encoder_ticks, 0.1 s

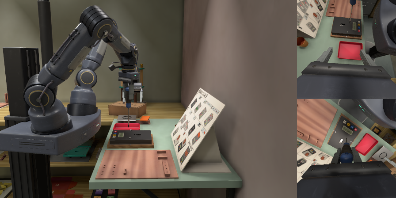R joints -23 47 43 96 -42 73 -146, 327 106 228, 0 0 -100, -75 66 0, 33. L joints 32 16 -22 118 29 66 -150, 296 318 160, 14 -69 -71, -98 -20 0, 89. Torso joints 567. Base. Camera 616 -1023 443, -16 97 -19, 99 17 1
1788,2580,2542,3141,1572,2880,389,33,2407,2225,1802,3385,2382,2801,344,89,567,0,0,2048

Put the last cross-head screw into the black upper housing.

1765,2650,2572,3085,1527,2903,213,0,2407,2225,1802,3386,2382,2800,344,89,567,0,0,2048
